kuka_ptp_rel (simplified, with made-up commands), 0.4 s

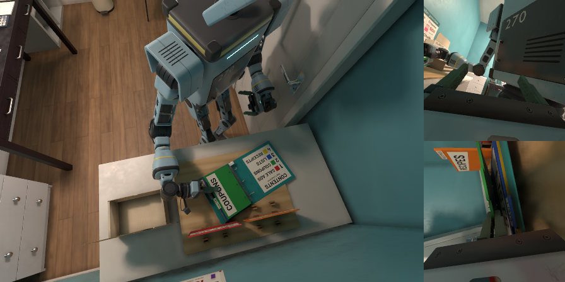R joints 2 21 33 95 92 -83 3, 387 -396 894, 61 73 -31, -9 -33 -94, 4. L joints 1 12 -24 90 -54 100 -91, 170 34 920, -41 -77 50, -84 53 13, 110. Torso joints 504. Base. Camera 445 -497 1795, -25 27 -93, 70 72 2

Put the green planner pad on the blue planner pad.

R: PTP_REL {A1 -3.47, A2 -2.14, A3 2.14, A4 3.29, A5 -0.09, A6 1.48, A7 0.54}
R: GRIP(0.0)
